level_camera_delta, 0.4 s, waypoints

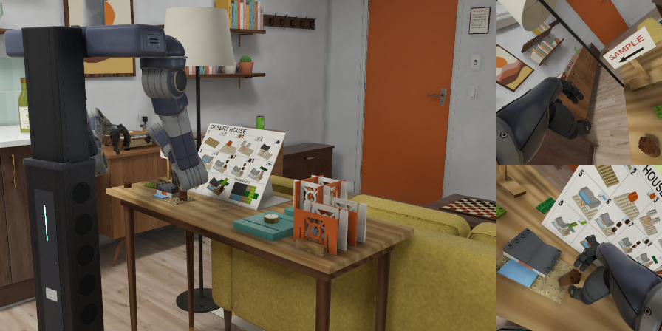R -243 449 1877, 0 100 1, 68 -1 73, 38, tips 15 20 124, 24 73 125, 6 72 125, -10 42 58, -22 41 52. L -535 364 2157, 3 90 42, -37 40 -84, 46, tips 15 -16 124, 24 -77 125, 7 -77 125, -10 -41 66, -21 -39 59. Base. Camera 523, 0 20 98, 100 0 0

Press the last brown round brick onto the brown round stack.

R506444500516500498525t500486500i499515500m500515500r500499507l500499504 L519556465480526509501t500500500i500500500m500500500r500500500l499500499 B500500500
